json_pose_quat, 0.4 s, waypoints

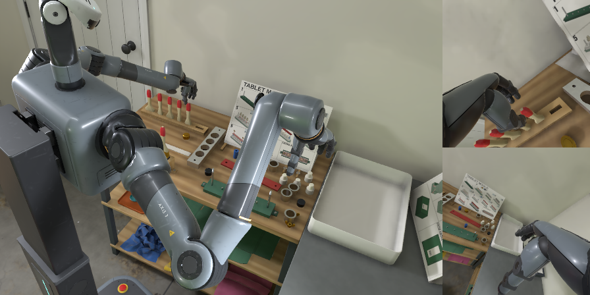R 355 -492 544, 0 0 -100, 100 0 0, 96, tips 17 -13 122, 29 106 123, 6 107 125, -18 107 121. L 739 290 164, 0 0 -100, -97 -26 0, 36, tips 16 -20 123, 26 -73 125, 6 -73 125, -13 -40 67. Base. Camera -326 -771 1161, 60 47 -65, 66 -75 7
{"right": {"position": [0.355, -0.492, 0.544], "rotation": [0.000, -0.707, -0.707, 0.000], "gripper": 0.096, "thumb": [0.017, -0.013, 0.122], "index": [0.029, 0.106, 0.123], "middle": [0.006, 0.107, 0.125], "ring": [-0.018, 0.107, 0.121]}, "left": {"position": [0.739, 0.290, 0.164], "rotation": [0.001, 0.794, -0.608, 0.000], "gripper": 0.036, "thumb": [0.016, -0.020, 0.123], "index": [0.026, -0.073, 0.125], "middle": [0.006, -0.073, 0.125], "ring": [-0.013, -0.040, 0.067]}, "base": [0.000, 0.000, 0.000]}

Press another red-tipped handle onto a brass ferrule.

{"left": {"position": [0.740, 0.289, 0.146], "gripper": 0.026, "thumb": [0.016, -0.025, 0.123], "index": [0.026, -0.068, 0.125], "middle": [0.006, -0.068, 0.125]}}
